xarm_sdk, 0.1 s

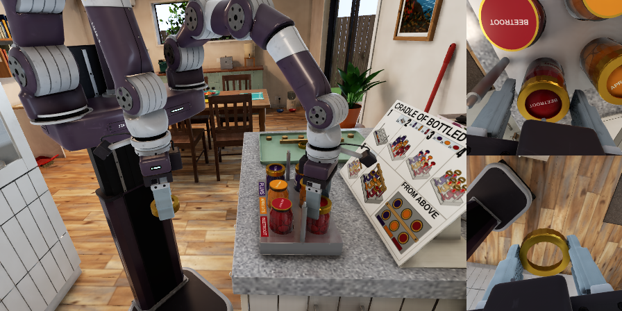R 357 -131 180, -1 0 -100, 86 -51 -1, 55. L 561 143 111, 0 0 -100, -15 99 0, 68. Base. Camera 760 -334 480, -63 65 -43, 73 68 -6
right.set_servo_cartesian([356.9, -131.5, 180.4, -179.6, 0.3, 59.6])
right.set_gripper_position(494)
left.set_servo_cartesian([560.7, 143.4, 110.7, -179.9, 0.2, -171.6])
left.set_gripper_position(614)
base.move(0.0, 0.0, 0.0)

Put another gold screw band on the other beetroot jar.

right.set_servo_cartesian([357.3, -131.5, 180.5, -179.6, 0.3, 59.6])
right.set_gripper_position(404)
left.set_servo_cartesian([562.7, 143.4, 113.4, -180.1, 0.3, -171.9])
base.move(0.1, -0.1, 0.0)
